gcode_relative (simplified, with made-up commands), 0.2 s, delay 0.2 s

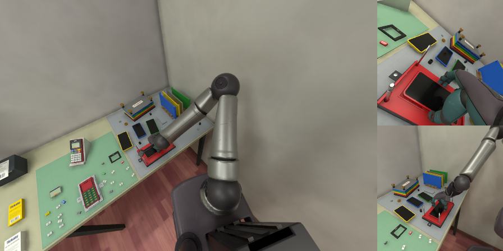R 427 225 888, 0 0 -100, 92 39 0, 65, tips 15 7 125, 24 88 126, 7 88 125, -10 43 56, -22 41 51. Base. Camera 14 133 1599, 58 -17 -80, -28 -96 0

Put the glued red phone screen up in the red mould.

G91 G1 X-0.4 Y-0.5 Z-0.8 A0.0 B0.0 C0.0 S74.4
M100 (thumb) -0.1 -4.4 -0.1
M100 (index) 0.0 5.4 0.0
M100 (middle) 0.1 4.5 0.2
